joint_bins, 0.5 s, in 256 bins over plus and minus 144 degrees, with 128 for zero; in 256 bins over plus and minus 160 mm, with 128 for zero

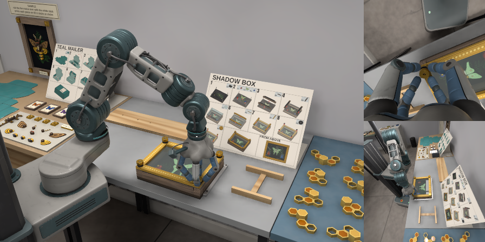R joints -20 83 23 110 0 47 -98, 387 -272 84, 0 0 -100, 81 59 0, 31, tips 0 -25 157, 25 0 157, 0 25 157, -25 0 157. Torso joints 576. Base. Camera -345 -940 846, 62 62 -48, 69 -72 -4

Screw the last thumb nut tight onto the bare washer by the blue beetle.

131 125 126 130 128 127 73 49 128 128 128 128 128 128 128 128 128 128 128 128 128 128 128 128
